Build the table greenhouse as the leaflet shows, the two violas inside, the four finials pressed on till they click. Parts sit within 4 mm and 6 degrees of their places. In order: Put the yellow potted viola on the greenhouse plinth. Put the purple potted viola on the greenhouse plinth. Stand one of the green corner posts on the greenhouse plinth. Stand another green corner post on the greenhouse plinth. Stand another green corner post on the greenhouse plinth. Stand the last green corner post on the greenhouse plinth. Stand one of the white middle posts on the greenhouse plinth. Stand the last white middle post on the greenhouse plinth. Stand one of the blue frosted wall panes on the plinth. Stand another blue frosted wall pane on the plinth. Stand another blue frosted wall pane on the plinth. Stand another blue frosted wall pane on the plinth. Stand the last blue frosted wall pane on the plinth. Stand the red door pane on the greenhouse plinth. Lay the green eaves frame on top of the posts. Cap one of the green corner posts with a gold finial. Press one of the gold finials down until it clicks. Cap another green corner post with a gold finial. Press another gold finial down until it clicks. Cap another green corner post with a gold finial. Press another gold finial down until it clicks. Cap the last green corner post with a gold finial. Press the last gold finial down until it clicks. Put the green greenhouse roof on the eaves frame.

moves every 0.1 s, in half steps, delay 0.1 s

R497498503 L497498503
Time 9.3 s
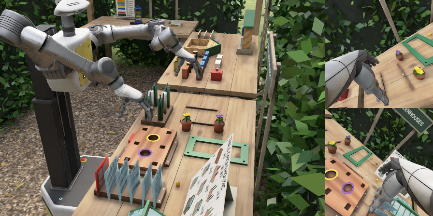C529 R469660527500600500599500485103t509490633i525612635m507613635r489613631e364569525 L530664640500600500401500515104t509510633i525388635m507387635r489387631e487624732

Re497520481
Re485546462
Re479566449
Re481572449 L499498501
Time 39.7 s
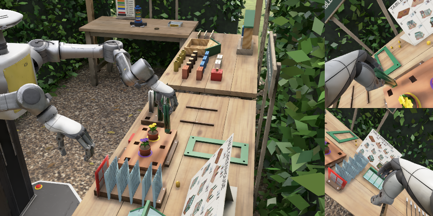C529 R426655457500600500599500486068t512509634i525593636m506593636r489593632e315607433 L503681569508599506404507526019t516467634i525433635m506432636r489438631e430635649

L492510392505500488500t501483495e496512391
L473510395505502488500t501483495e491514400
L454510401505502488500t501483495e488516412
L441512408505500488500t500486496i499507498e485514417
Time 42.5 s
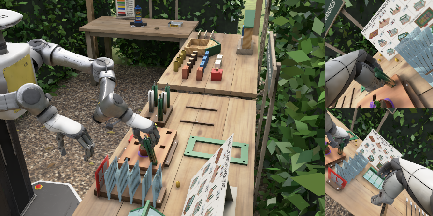C529 R426655457500600500599500486068t512509634i525593636m506593636r489593632e315607433 L482692521517598512404514526019t515468634i525433635m506433635r489438631e424643608

L529510520488500522500t500485496i499506498
L522514515489500515500t499486496
L512514511492500510500t499488497i500505498
L504510507t499488497
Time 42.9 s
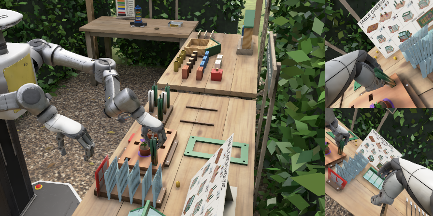C529 R426655458500600500599500486068t512509634i525593636m506593636r489593632e315607433 L487695524503600504403502525019t516468634i524433635m506433636r489438631e425644612

L498504504t499488497i500505499
Lt499487497
Lt499487497
Lt499486496i499506498m500507497
Lt499484496i499507498
Lt499492498i499503499m500504498
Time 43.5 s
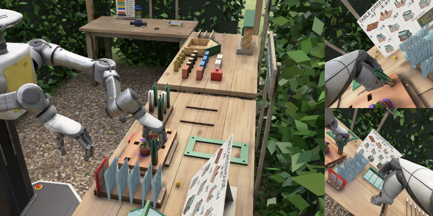C529 R426655457500600500599500486068t512509634i525593636m506593636r489593632e315607433 L487696524502600503403501525019t516468634i525433635m506433635r489438631e425645612

L499500501500498500500t500501500i500499500m499500500
Lm500499500r500499500
Lt500501500i500499500
L498496504i500499500m500499500r500498500
L498492504t500501500i500498500m500499500r500498500
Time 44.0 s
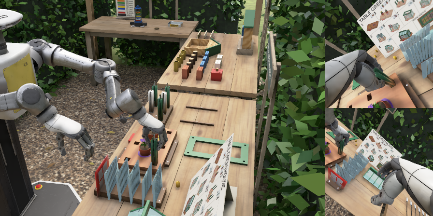C529 R426655457500600500599500486068t512509634i525593636m506593636r489593632e315607433 L488697524502600503403501524022t515470634i525431635m506431636r489437631e424645612

L497484503t499505500i500495500m500495500r500494500
L497474503t499508500i500492500m500491500r500488500e502482493
L497458503t499507500i500491500m500491500r500487500e503472494
L498436504r500489500e505462493
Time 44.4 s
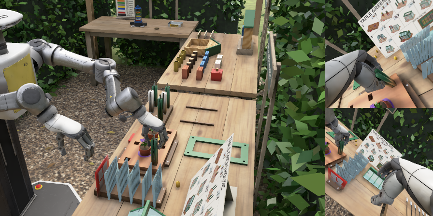C529 R426655458500600500599500486068t512509634i525593636m506593636r489593632e315607433 L488694524502600503403501524032t514474634i525426635m506426636r489430631e425643612

L498426504
L497430506
L496446522
L499466552
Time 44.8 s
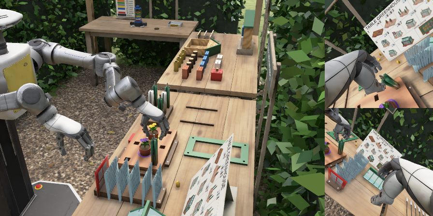C529 R426654457500600500599500486068t512509634i525593636m506593636r489593632e315607433 L487680525502600503403501524042t514478634i525420635m506421636r489420631e426635614

L500482584
L500490605e520498600
L498492617
L497494619
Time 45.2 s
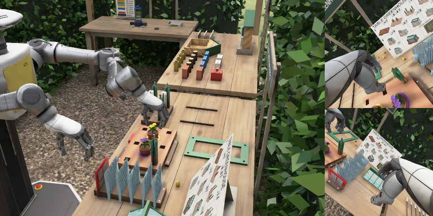C529 R426655458500600500599500486068t512509634i525593636m506593636r489593632e315607433 L487676542503600503403502524042t514478634i525420635m506421636r489419631e430634634

L497496619500502503500
L498496617
L499496619e489498607
L498498620e485494603
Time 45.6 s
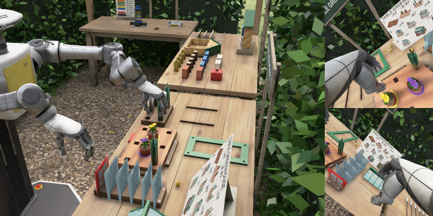C529 R426655457500600500599500486068t512509634i525593636m506593636r489593632e315607433 L487675565502600502403502525042t514478634i525420635m506421636r489419631e429636658

L498498620500500503500e476498605
L497498619e472500598
L498498620e465496599
L498498617e461490594
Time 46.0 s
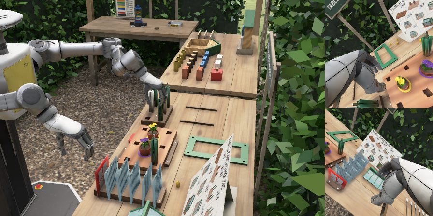C529 R426654458500600500599500486068t512509634i525593636m506593636r489593632e315607433 L486675589502600502403501525042t514478634i525420635m506421636r489419631e423635679

L498498617e456494591
L498496617499500501500e455494584
L498498617e450488582
L498500617
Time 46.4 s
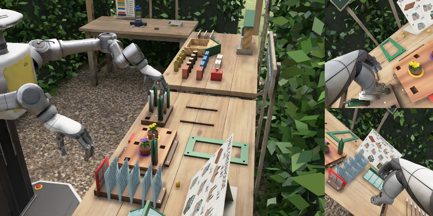C529 R426654458500600500599500486068t512509634i525593636m506593636r489593632e315607433 L486675613501600501403501525042t514478634i525420635m506421636r489419631e413633698

L498500617
L498498617
L498502617500500503500
L498502617
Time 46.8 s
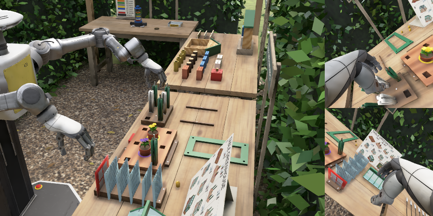C529 R426654458500600500599500486068t512509634i525593636m506593636r489593632e315608433 L486675633501600501403501525042t514478634i525420635m506421636r489419631e403630709

L498502612
L499504603e451476539
L499506582500502500500e463484528
L497506556e474488518
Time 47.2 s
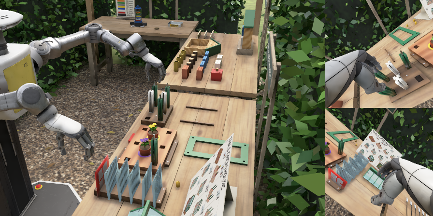C529 R426654458500600500599500486068t512509634i525593636m506593636r489593632e315608433 L485676656500600501403500526042t514478634i525420635m506421636r489419631e391626719

L496508531e487498509
hold
hold
hold
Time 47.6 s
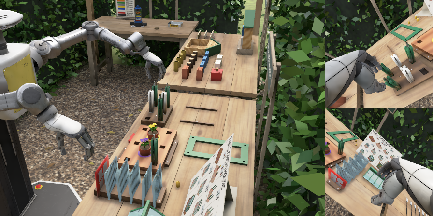C529 R426654458500600500599500486068t512509634i525593636m506593636r489593632e315608433 L485677664500600501404500526042t514478634i525420635m506421636r489419631e387625722

hold
L499498501
L499500501
L497510500
L497524500
L499548499497500500500
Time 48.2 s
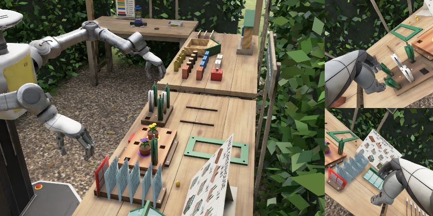C529 R426654458500600500599500486068t512509634i525593636m506593636r489593632e315608433 L485679664500600501404500526042t514478634i525420635m506421636r489419631e387626722

L499566499t501497500i500501500m500502500r500502500
L497572500t501494500i500505500m500506500r500505500
L497566500t501494500r500505500
L497548500t501495500i500505500m500506500r500505500
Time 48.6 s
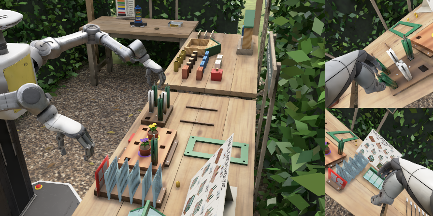C529 R426654458500600500599500486068t512509634i525593636m506593636r489593632e315608433 L485690663500600500404500526037t514476634i525422635m506423636r489422631e388631722

L497530500t501496500i500505500m500506500r500505500
L499512501t501496500i500505500m500506500r500505500
Lt501496500i500505500m501506500r500505500
Lt501496500i500505500m501506499r500505500
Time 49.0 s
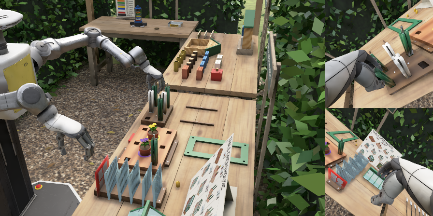C529 R426654458500600500599500486068t512509634i525593636m506593636r489593632e315608433 L485698663500600500404500526023t515470634i525429635m506431636r489429631e388635722

Lt500501500i500505500m500501499r500505500
Li500505500r500505500
Lt501493498i500501499m500503499r500506500
Lt502485496i499503498m500505498
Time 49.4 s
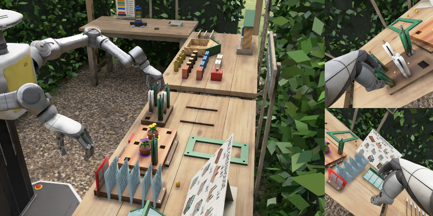C529 R426654458500600500599500486068t512509634i525593636m506593636r489593632e315608433 L485698663500600500404500526022t515471635i525434636m506432635r489435631e388635722

Lt502479494i499506497m500506498
L497496500t502481495i499509498m499507498
L497484500t501483495m499508497
L497470500t501484495i499509497
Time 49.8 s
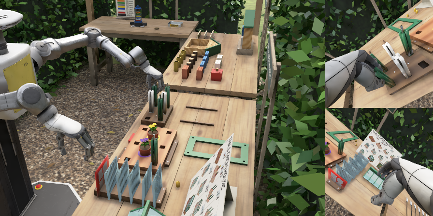C529 R426654458500600500599500486068t512509634i525593636m506593636r489593632e315608433 L485697663500600500404500526019t516467634i525432635m506432636r489439631e388634722

L499452501t501484495
L494442500t501483495
L481448493t501483495m500508497
L461462481t501483495
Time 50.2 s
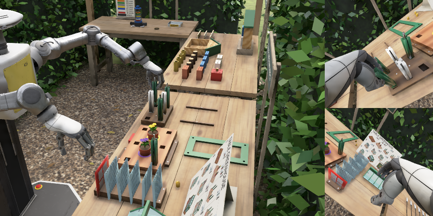C529 R426654458500600500599500486068t512509634i525593636m506593636r489593632e315608433 L485689663500600499404500526019t516468634i525433635m506432636r489439631e387631722

L440468463t501483495
L425466441t501483495
L426468421t501483495e509490492
L441470405501500499500t501483495e529498482
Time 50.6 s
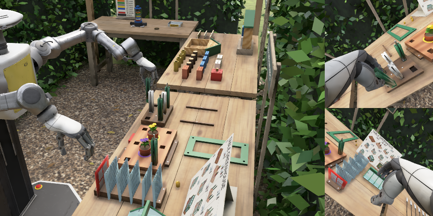C529 R426654458500600500599500486068t512509634i525593636m506593636r489593632e315608433 L472682654501600500403501526019t516468634i525433635m506432636r489439631e384626724

L465476392503500497500t501483495
L486482386503500497500t501483495
L510486383503500494500t501483495
L527490387503500492500t501483495m500509497
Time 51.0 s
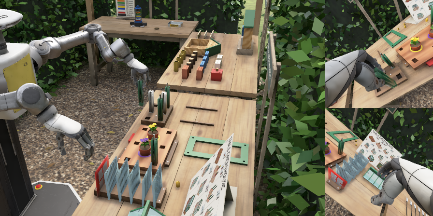C529 R426654458500600500599500486068t512509634i525593636m506593636r489593632e315608433 L467678635502600502403502526019t516468634i525433635m506432636r489439631e394629718

L542496392505500490500t501483495
L552500397506500489500t501483496
L558506400508500485500t501483495e572526395
L560510403508500485500t501483495e562520396
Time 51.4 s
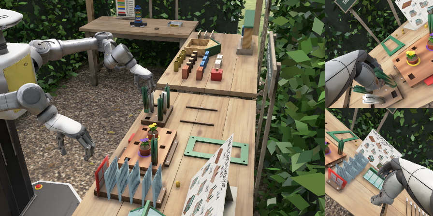C529 R426654458500600500599500486068t512509634i525593636m506593636r489593632e315607433 L477677610509599506404507526019t516468634i525433635m507433636r489439631e415637694

L563516406508500482500t501483495
L563524408508500482500t501483495
L557534417508500482500t501483495m499509496
L548540430507502483500t501483495
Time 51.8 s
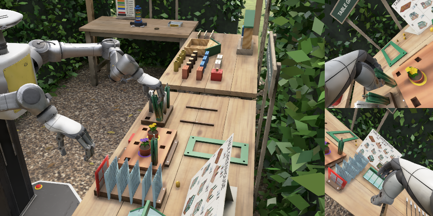C529 R426655457500600500599500486068t512509634i525593636m506593636r489593632e315607433 L491681591520597512405516526019t516468634i525433635m507433636r489439631e425642673

L531540456505502488500t501483495
L515534481t501483495
L503518497t501483495
L498506504500500497500t501483495
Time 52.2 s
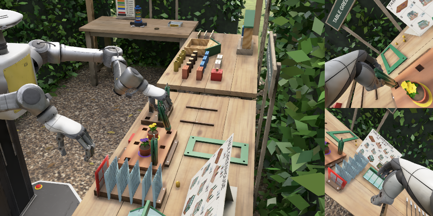C529 R426655457500600500599500486068t512509634i525593636m506593636r489593632e315607433 L497688582526595516406521528019t516468634i525433635m506433636r489439631e426647665

Lt501483495i499508498
Lt501483495
L500500503t501483495
L501506504501496499500t501483495
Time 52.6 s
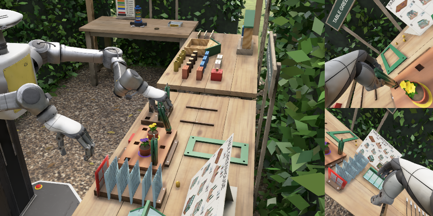C529 R426654458500600500599500486068t512509634i525593636m506593636r489593632e315607433 L497689582527595516406522528019t516468634i525433635m506433636r489439631e426648666

L501512504504494496500t501483495e502502487
L500512503t501483495
L499508501t501483495
L493506498t501483495
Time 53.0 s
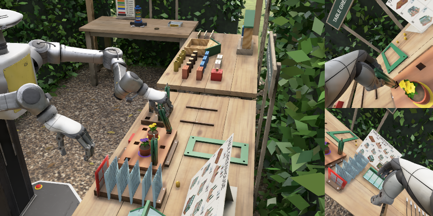C529 R426654457500600500599500486068t512509634i525593636m506593636r489593632e315607433 L497691583528594519406523526019t516468634i525433635m506433636r489439631e426648664

L490502498t501483495
L496500501497500506500t501483495
L507498507492500512500t501483495
L519500515488500519500t501483495
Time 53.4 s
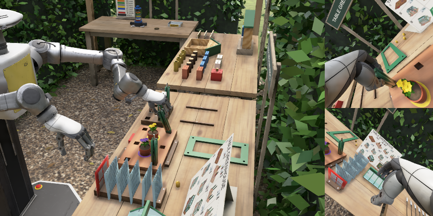C529 R426655457500600500599500486068t512509634i525593636m506593636r489593632e315607433 L496692582526595517406521526019t516468634i525433635m506433636r489439631e426648664

L527502518486500523500t501483495
L532504520486500526500t501483495
L532506520487500525500t501483495m500509496
L525510518488500519500t501483495
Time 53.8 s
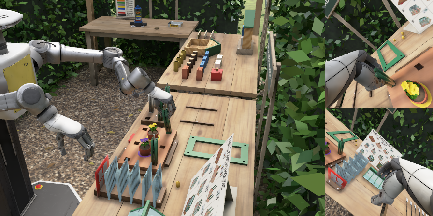C529 R426654458500600500599500486068t512509634i525593636m506593636r489593632e315607433 L501693585512599509403509524019t516468634i525433635m506433636r489439631e426647665

L516514512492500512500t501483495
L508512509t501483495
L501508504499500501500t501483495
Lt501483495
